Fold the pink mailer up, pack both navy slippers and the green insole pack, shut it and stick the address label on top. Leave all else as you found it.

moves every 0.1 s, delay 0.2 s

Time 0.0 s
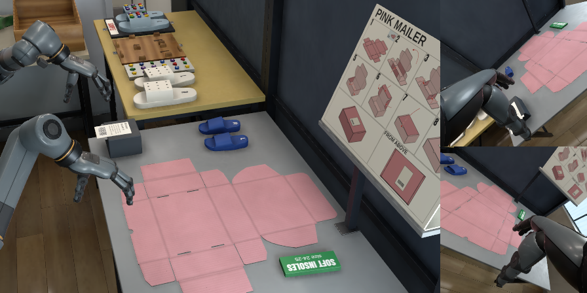C533 R433694508499600500598501518096t517487622i529606624m506607625r482607621e374691432 L404687616501600500401501483096t517513622i529394623m506393625r482393621e322687665

hold
R500499500 L500499500
R500495500e500495500 L500495500e500495500
R500490500e500490500 L500490500e500489500
R499485500e500484500 L499485500e499484500
R499481500e500481500 L499481500e500481500
R500477500e500478500 L500477500e501478500
R500473500e501475501 L500472500e503475499
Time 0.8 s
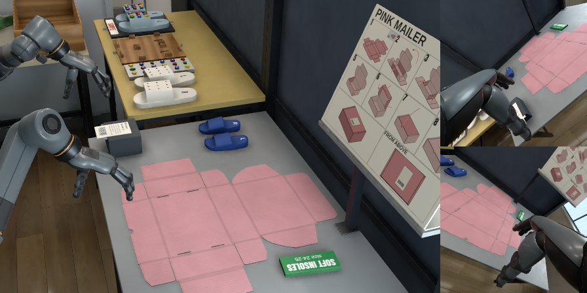C533 R433689508499600500598501518096t517487622i529606624m506607625r482607621e374685432 L404682616501600500401501483096t517513622i529394623m506393625r482393621e322681665

R500473500e501475501 L500473500e501476500
R500476500e501478501 L500476499e501478500
R500479500e500480500 L500479500e500479500
R500481500e500480500 L500481500e500480500
R500478500e500478500 L500478500e500479500
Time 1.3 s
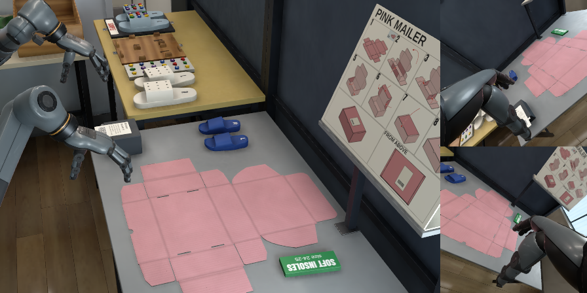C533 R433676508499600500598501518096t517487622i529606624m506607625r482607621e375672432 L404668616501600500401501483096t517513622i529394623m506393625r482393621e323668664

R500480500e500481500 L500480500e500481500
R500483499e500484500 L500483500e501485500
R500484500e500484500 L500484500e500484500
R500484500e500483500 L500484500e499482500
R499483500e499482500 L499483500e499482500
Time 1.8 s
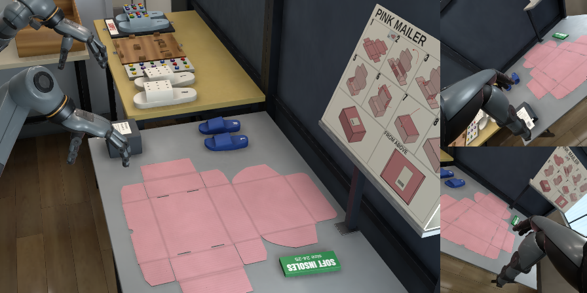C533 R433665508499600500598501518096t517487622i529606623m506607625r482607621e375662432 L404658616501600500401501483096t517513622i529394623m506393625r482393621e323659664

R499478500e500479500 L499478500e500479500
R500477500e500477500 L500477500e500477500
R500478500e500478500 L500479500e500478500
R500479500e500478500 L500479500e500478500
R500477500e500477500 L500477500e500477500
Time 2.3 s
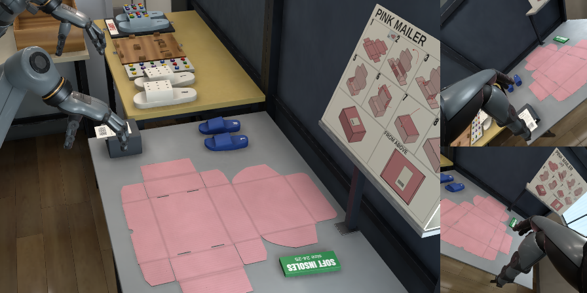C533 R433655508499600500598501518096t517487622i529606623m506607625r482607621e375651432 L404647616501600500401501483096t517513622i529394623m506393625r482393621e323647665

R500476500e500476500 L500476500e500476500
R500477500e500477500 L500477500e500477500
R500478500e500478500 L500478500e500478500
R500480500e499479499 L500480500e499478500
R500484500e498481498 L500483500e497480501
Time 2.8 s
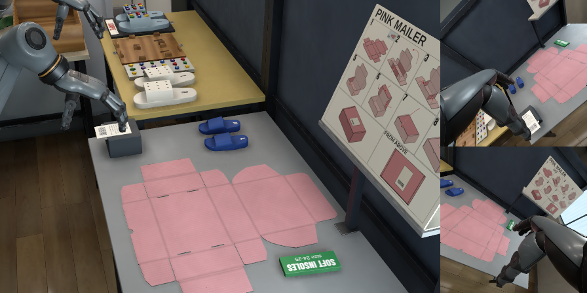C533 R433641508499600500598501518096t517487622i529606623m506607625r482607621e375639432 L404633616501600500401501483096t517513622i529394623m506393625r482393621e323635665

R499489500e498486498 L499489500e498485500
R499493500e499491499 L499494500e499493500
Re500497500
hold
L501499500
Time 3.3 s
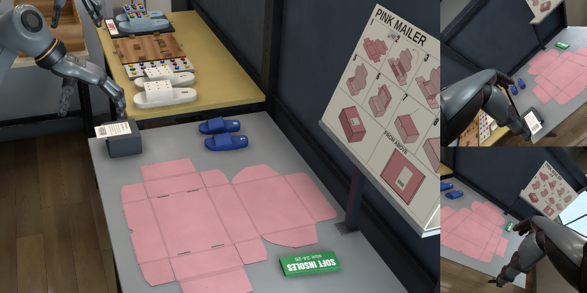C533 R433636508499600500598501518096t517487622i529606623m506607625r482607621e374632431 L404628616501600500401501483096t517513622i529394623m506393625r482393621e322629665

hold
hold
B501500498
B504500491
B509500479
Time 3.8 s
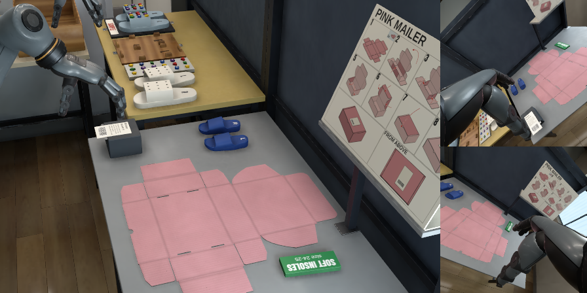C533 R433636508499600500598501518096t517487622i529606623m506607625r482607621e374632431 L404628616501600500401501483096t517513622i529394623m506393625r482393621e323629665

R502501499 L502500499 B514500466
B518499455
R503501497 B522499446
L502500497 B526498439
B529498433
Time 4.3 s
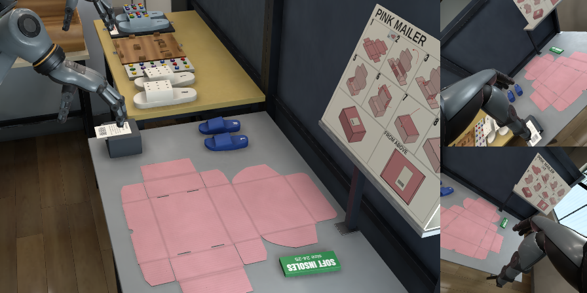C533 R436636491499600500600501505096t517487622i529606623m506607625r482607621e367632423 L422628602501600500400501496096t517513622i529394623m506393625r482393621e347629661

R500500499 B532498428
B533498425
B534498422
B534497420
B534497422
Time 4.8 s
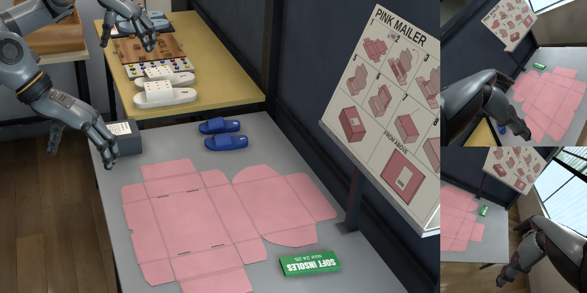C533 R437636459499600500598501481096t517487622i529606623m506607625r482607621e351632408 L450628570501600500402501520096t517513622i529394623m506393625r482393621e396629642

B532498426
B529498433
B527498438
B524498445
B520499456
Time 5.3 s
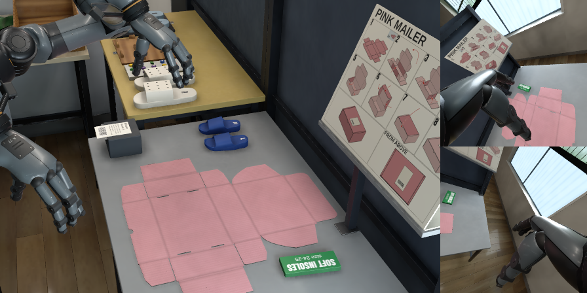C533 R425636420499600501588501452096t517487622i529606623m506607625r482607621e331632398 L471628522500600500413501549096t517513622i529394623m506393625r482393621e438629611

B515499466
R500499502 L499499503 B510499476
B505499487
R499498504 L498499504 B502499499
R499499503 B502499510
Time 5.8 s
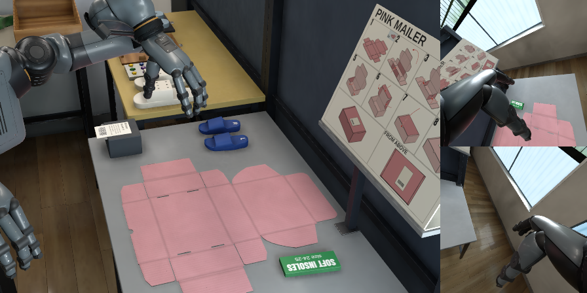C533 R419636406500600501582501442096t517487622i529606623m506607625r482607621e322632396 L476628502500600500419500559096t517513622i529394623m506393625r482393621e453629595

B504500520
B507500531
R503501500 L503501500 B509500541
B511500550
R502500502 L501500502 B513500559
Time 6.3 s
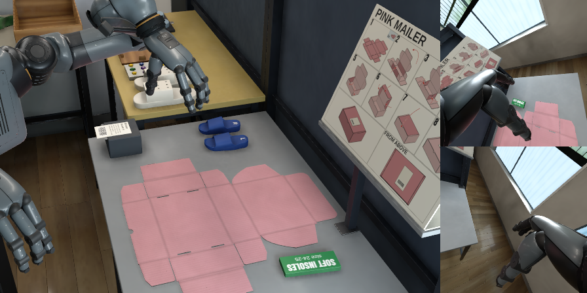C533 R427636410500600500585500448096t517487622i529606623m506607625r482607621e335632393 L478628510501600499415501553096t517513622i529394623m506393625r482393621e449629603

B514500566
L500500502 B515501573
R500499501 B517501578
B518501582
R501500501 B519501584
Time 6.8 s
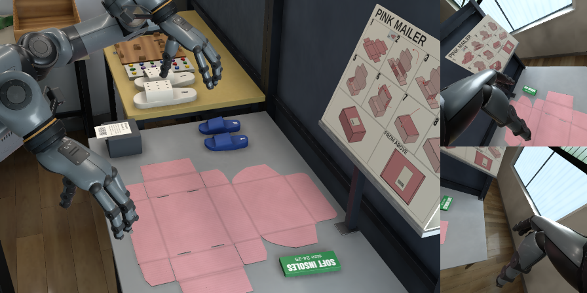C533 R458636430500600500595501468096t517487622i529606623m506607625r482607621e374632392 L485628539501600500405501532096t517513622i529394623m506393625r482393621e434629623

B519501586
B518501585
B518501584
B517501579
B516501574
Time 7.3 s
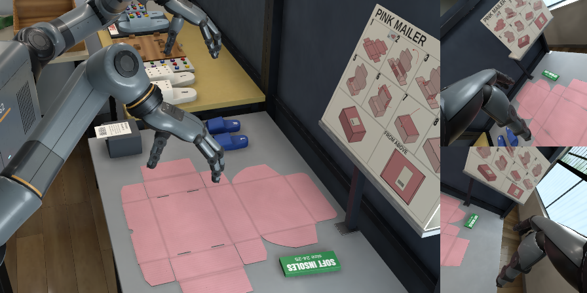C533 R493636469499600500600501501096t517487622i529606623m506607625r482607621e421632403 L482628580501600500400501500096t517513622i529394623m506393625r482393621e410629642

B515501568
B513501561
B512501553
R499499499 B510501542
R499499498 B507500531
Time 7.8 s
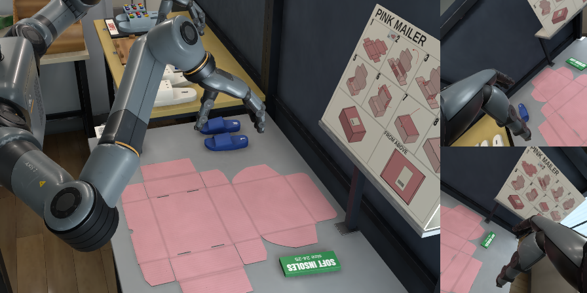C533 R508636500499600500597501523096t517487622i529606623m506607625r482607621e455632422 L473628606501600500402501478096t517513622i529394623m506393625r482393621e387629651

L500499498 B505500521
L500499497 B503500510
R499500497
hold
hold
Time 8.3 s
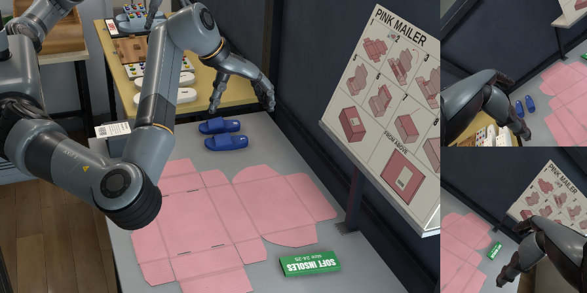C533 R512636513499600500595501531096t517487622i529606623m506607625r482607621e464632429 L468628616501600500405501469096t517513622i529394623m506393625r482393621e380629652

hold
L500500500
hold
hold
R500500500
